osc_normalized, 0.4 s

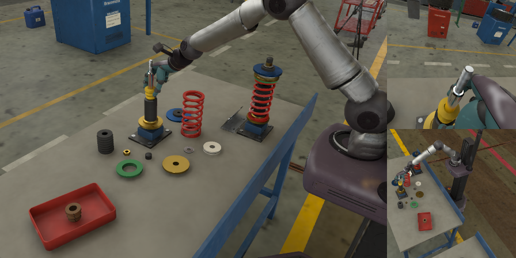R 751 8 946, 18 33 -93, 88 -47 0, 52, tips 15 14 124, 24 80 126, 6 80 126, -10 40 65, -21 39 59. Base. Camera 65 869 1502, 42 -72 -55, -84 -54 7

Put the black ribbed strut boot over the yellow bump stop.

[-0.002, 0.003, 0.070, 0.000, 0.000, 0.000, -0.44, 0.000, -0.053, 0.000, 0.000, 0.051, 0.000, 0.000, 0.057, 0.000, 0.000, 0.000, 0.000, 0.000, 0.000, 0.000, 0.000, 0.000, 0.000]
